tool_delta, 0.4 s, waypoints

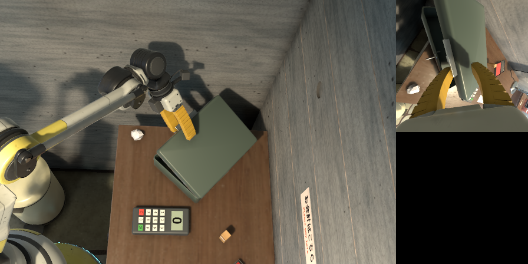R 52 1212 538, 40 84 -36, 62 -54 -57, 49. Camera 1361, 7 91 41, 100 -8 0

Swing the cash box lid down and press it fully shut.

R500463535490500500499
